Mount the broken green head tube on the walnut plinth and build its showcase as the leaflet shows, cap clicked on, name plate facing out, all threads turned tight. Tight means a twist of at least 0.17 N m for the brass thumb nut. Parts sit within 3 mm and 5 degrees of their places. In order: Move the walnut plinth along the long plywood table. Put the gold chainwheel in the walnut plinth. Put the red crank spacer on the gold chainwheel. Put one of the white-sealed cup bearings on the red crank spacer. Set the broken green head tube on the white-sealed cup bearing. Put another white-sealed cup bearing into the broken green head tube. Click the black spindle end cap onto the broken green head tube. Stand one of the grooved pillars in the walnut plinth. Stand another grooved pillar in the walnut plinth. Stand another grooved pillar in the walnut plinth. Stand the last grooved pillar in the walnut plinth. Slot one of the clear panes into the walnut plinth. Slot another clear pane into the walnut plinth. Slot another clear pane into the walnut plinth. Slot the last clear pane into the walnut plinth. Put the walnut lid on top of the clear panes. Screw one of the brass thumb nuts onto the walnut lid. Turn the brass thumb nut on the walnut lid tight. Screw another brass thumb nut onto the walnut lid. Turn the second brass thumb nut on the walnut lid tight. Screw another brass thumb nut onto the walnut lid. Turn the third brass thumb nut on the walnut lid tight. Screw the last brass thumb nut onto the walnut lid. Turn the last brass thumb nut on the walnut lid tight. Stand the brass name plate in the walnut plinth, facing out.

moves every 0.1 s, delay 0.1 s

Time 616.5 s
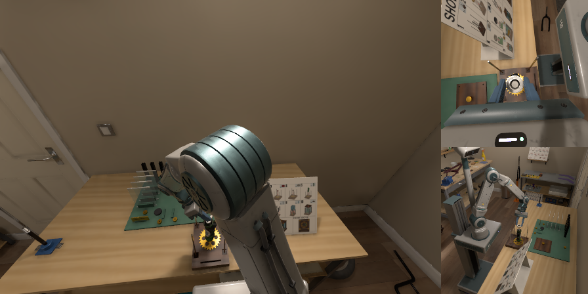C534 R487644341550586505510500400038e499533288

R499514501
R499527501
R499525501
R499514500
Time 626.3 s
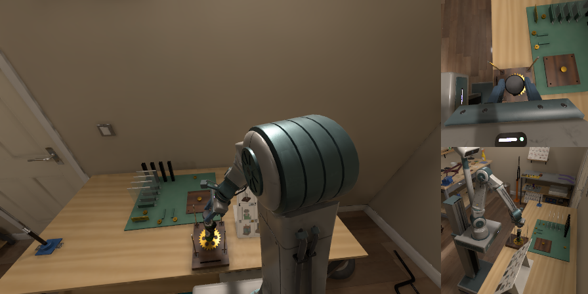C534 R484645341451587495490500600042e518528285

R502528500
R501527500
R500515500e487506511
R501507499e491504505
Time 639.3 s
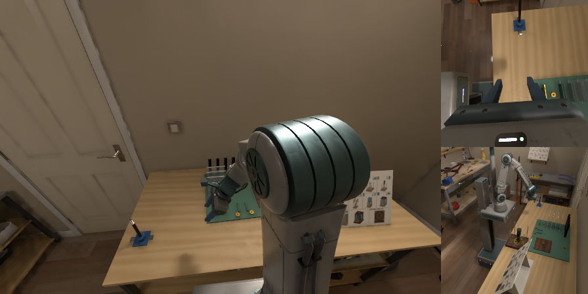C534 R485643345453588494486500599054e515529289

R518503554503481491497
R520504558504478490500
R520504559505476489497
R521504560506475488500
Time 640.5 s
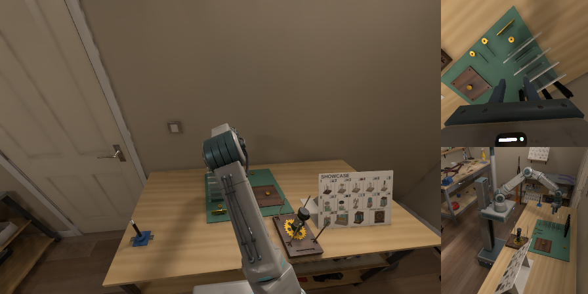C534 R511646418501600503406500535038e502560335

R517504563513475498500e517530530
R517506564513477499500
R515508561512479500500
R512510547510484501500
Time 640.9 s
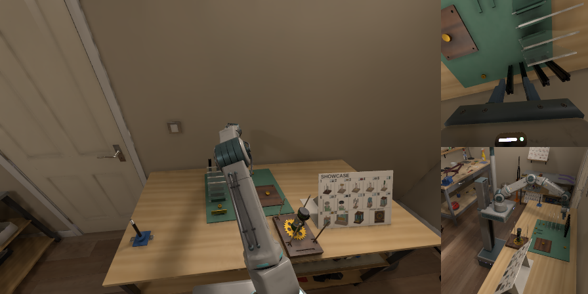C534 R518649444500598520400500501038e512575348

R508511530507489501500
R502508515
R499504505
R499501501501500500500
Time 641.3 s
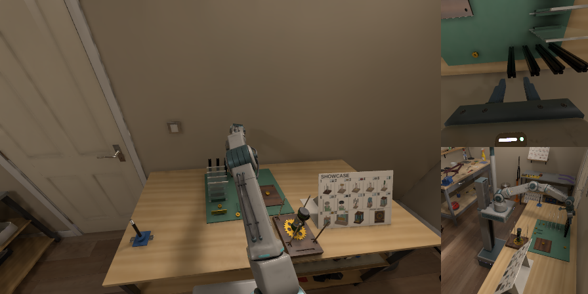C534 R521653455497596527401500488038e516582352

hold
hold
R500500500
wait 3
R499500500
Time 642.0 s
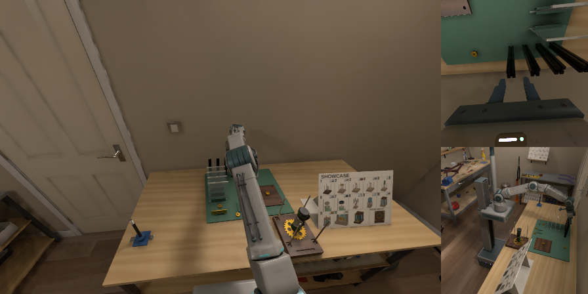C534 R521653455497596527401500488038e516582352

hold
hold
hold
R502514499500501500500
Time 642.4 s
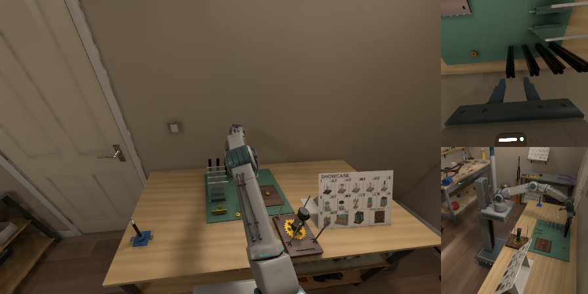C534 R521653455497596527401500488038e516582352

R505528499
R506535498500501500500
R505532499500502500500
R503522498
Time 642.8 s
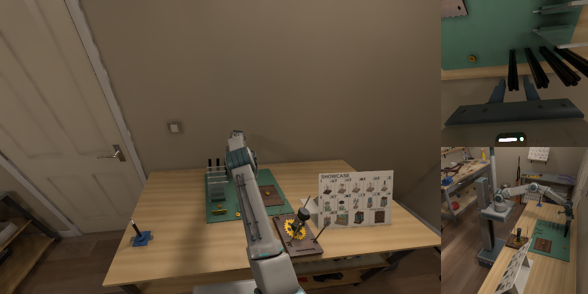C534 R523666454497596527401500490038e516585354

R501512500
hold
hold
hold
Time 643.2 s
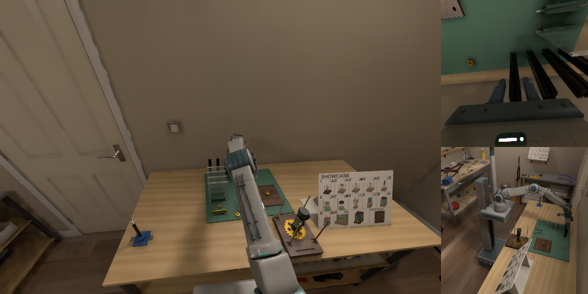C534 R523669454497596527400500490038e516587354

R500500499500500500471
hold
hold
hold
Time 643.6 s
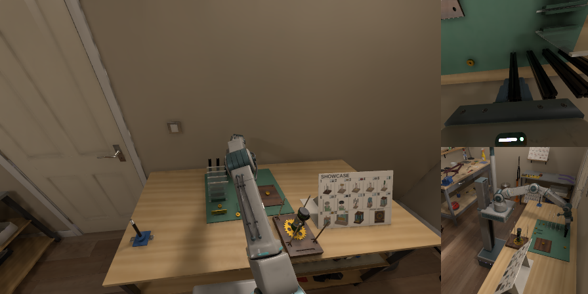C534 R523669454497596527400500490020e516586354

R500500500
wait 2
R500484500
R502469497
R510459485
R520461469
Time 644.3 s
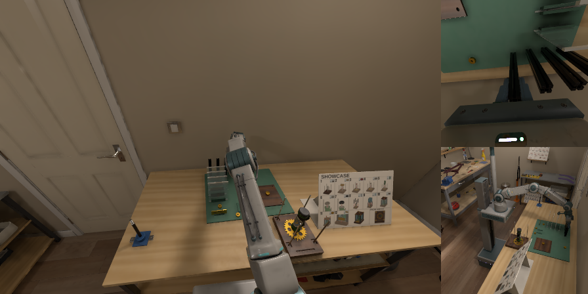C534 R523661454497596528400500490020e516579351

R530464455
R532468451e505448465
R532472450e508452463
R532472449e511456461
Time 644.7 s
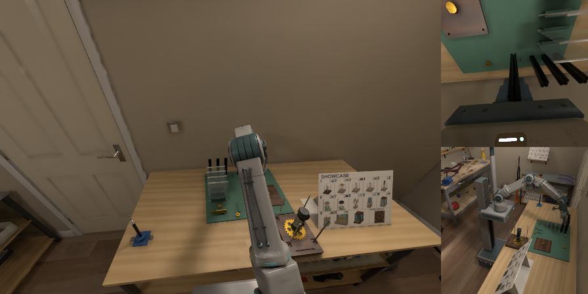C534 R534647436497596528401500490020e519557337

R533471449500499500500e514459460
R533472449
R533472449
R533472449
